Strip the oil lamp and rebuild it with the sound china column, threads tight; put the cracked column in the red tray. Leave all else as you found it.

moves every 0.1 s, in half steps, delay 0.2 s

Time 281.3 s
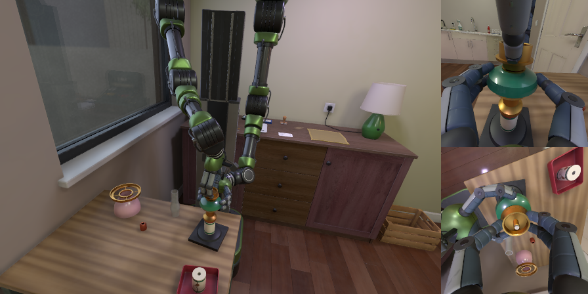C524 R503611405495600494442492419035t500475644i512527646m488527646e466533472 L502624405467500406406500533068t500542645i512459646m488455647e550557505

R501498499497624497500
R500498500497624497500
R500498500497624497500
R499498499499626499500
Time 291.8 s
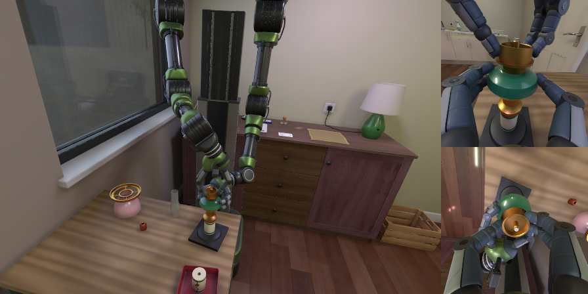C524 R503611404493600499400493493034t500474644i512524646m488528646e461543485 L502624406466500406406501534068t500542645i512459646m488455646e551557505

hold
R499500504500504500500
R499500504500514500500
R499500504500526500500
R499500504500532500500t500534485i500473489m500467486
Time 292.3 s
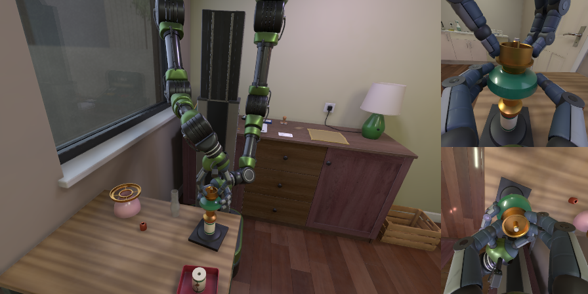C524 R503611404493600499400493494034t500474644i512524646m488528646e460543485 L502624406466500406406501534068t500542645i512459646m488455646e550557505

R499500504500530500500
R497500506501522501500
Ri500477490m500465485
Ri500480492
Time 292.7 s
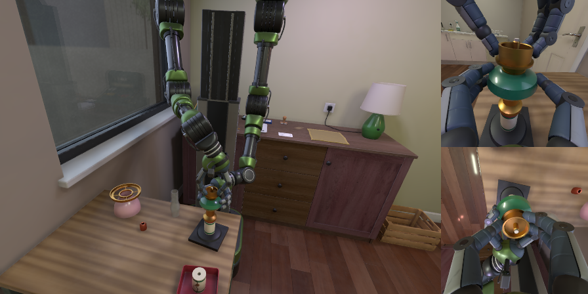C524 R503611404493600500401493513031t500475644i512519644m488528646e460544487 L502624406466499406406501534068t500542645i512459646m488455646e551557505

hold
hold
R499498501500500500500
hold
hold
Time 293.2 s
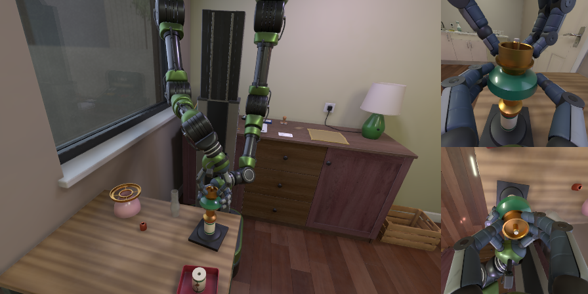C524 R502611404493600500401493514031t500475644i512519644m488528646e460544487 L502624406466499406406501534068t500542645i512459646m488455646e551557505

hold
hold
R499498501500500500500
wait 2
Ri500482493m500464484
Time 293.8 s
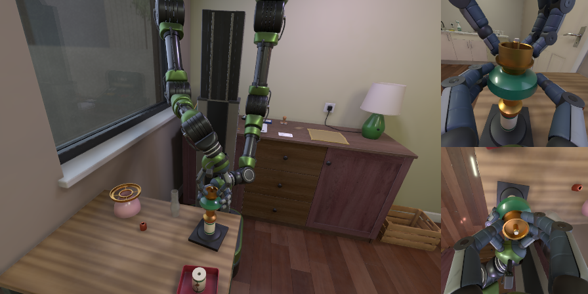C524 R502611403493600500401493515031t500475644i512519644m488528646e460544487 L502624406466499406406501534068t500542645i512459646m488455646e551557505

hold
R499498507t500521493i500489496m500477492
R501500511501498501500t500504499i500498499m500496499
R501502514501490501500t500499500i500501500m500501500
R501502514501478501500t500498500i500502500m500502500
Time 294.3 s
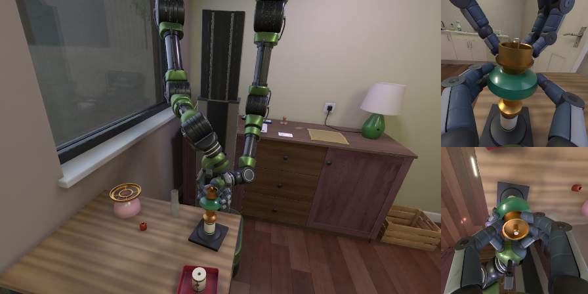C524 R502611403494600500401494514032t500475644i512519644m488529646e460544487 L502624406466499406406500534068t500542645i512459646m488455646e551557505

R499502510501460501500t500497500i500503500m500503500
R498502509501438501500t500495500i500509500m500506500
R499500507500420500500t500492501i500514501m500506500
R500498506500412500500t500491501i500515501m500504500
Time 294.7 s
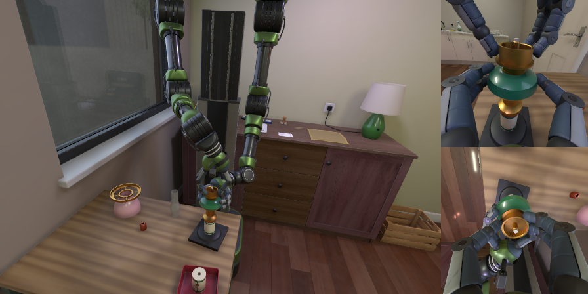C524 R502611404493600499400493498039t500470644i512523645m488531647e460544486 L502624406467499406406501533068t500542645i512459646m488455646e550557505

R502496504501414499500t500494501i500510501
R500496503501426499500t500499500i500503501
R499496504501444499500t500501500i500499501
R499498504500470500500
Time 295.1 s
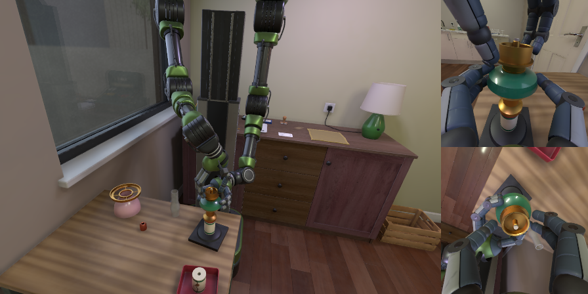C524 R502611405495600496418493443057t500462645i512538646m488536647e463538478 L502624405467500406406500533068t500542645i512459646m488455646e550557505

hold
Ri500499500
hold
R499498501
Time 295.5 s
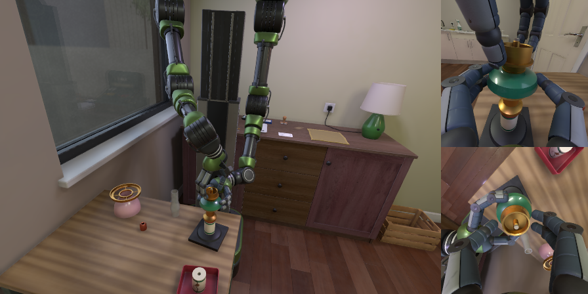C524 R502611405495600495426493433055t500463645i512536647m488536647e464536476 L502624406467500406406500533068t500542645i512459646m488455646e550557505

Rt500506500i500493500m500493500
R499498501500502500500t500512500i500488500m500488500
R499498501500508500500t500512500i500488500m500488500
R499498501500522500500t500503499i500497499m500498499
R500498503500540500500t500513496i500490497m500490497
R500500503500564500500t500527489i500479493m500479493
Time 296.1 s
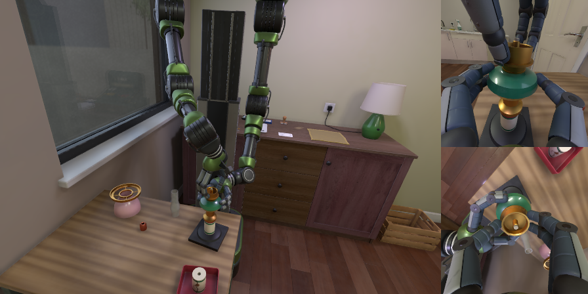C524 R502611405495600495425493434039t500472646i512528647m488528647e464536476 L502624405467500406406500533068t500542645i512459646m488455646e550557505

R499500501500578500500t500537481i500471488m500470488
R499498501500580500500t500535482i500472489m500469488
R497500506500570500500t500536482i500474489m500467487
R499500504500490500500t500535483i500476491m500465487 L499498501500500500500
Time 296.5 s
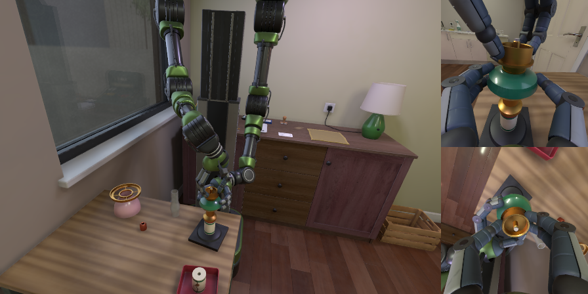C524 R503611404493600498405493469034t500474644i512523645m488528646e462541482 L502624406466500406406501534068t500542645i512459646m488455646e551557505

R497500506i500480492m500464486
hold
Ri500483494m500464485
hold
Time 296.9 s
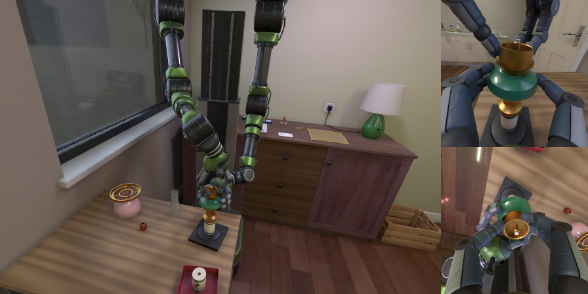C524 R503611403493600497404493471028t500477643i512517644m488529646e462540481 L502624406466499406406502534068t500542645i512460646m488455646e551557506

hold
R492500512503508500500
R491502516503516500500
R490502517503522500500
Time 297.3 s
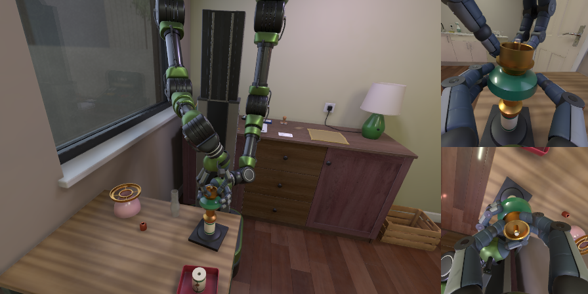C524 R503611404493600497405493471028t500477643i512516644m488529646e462540481 L502624406466499406406502534068t500542645i512460646m488455646e551557506

R491502516503522500500t500532484i500486494
Ri500482492m500467488
R492502517504508501500
hold
